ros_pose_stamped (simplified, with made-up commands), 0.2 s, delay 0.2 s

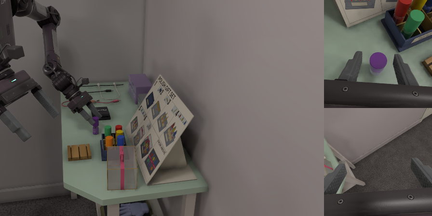R 407 -401 368, 67 -13 -73, -19 -98 0, 110. L 385 214 73, 70 -17 -69, -24 -97 0, 52. Base. Camera 701 -1079 741, -2 91 -42, 100 5 6
right_pose: {position: {x: 0.4073, y: -0.4006, z: 0.3683}, orientation: {x: 0.927, y: -0.089, z: 0.364, w: 0.034}}
right_gripper: {position: 0.1100}
left_pose: {position: {x: 0.3847, y: 0.2136, z: 0.0725}, orientation: {x: 0.912, y: -0.110, z: 0.392, w: 0.048}}
left_gripper: {position: 0.0525}
base: {forward: 0.0000, left: 0.0000, turn_left: 0.000}

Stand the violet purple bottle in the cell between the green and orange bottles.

right_pose: {position: {x: 0.4071, y: -0.4005, z: 0.3683}, orientation: {x: 0.926, y: -0.089, z: 0.364, w: 0.034}}
left_pose: {position: {x: 0.3844, y: 0.2136, z: 0.0729}, orientation: {x: 0.912, y: -0.111, z: 0.391, w: 0.048}}
left_gripper: {position: 0.0226}
